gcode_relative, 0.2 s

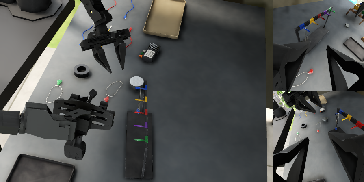R 522 -89 202, -3 87 -50, 100 3 0, 44. L 526 83 180, 56 -59 -58, -72 -69 0, 37. Camera 788 -796 1034, -15 68 -72, 96 28 7

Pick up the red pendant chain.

T2 G91 G1 X-16.3 Y31.7 Z-17.6 A2.5 B1.9 C-0.2 S34.9
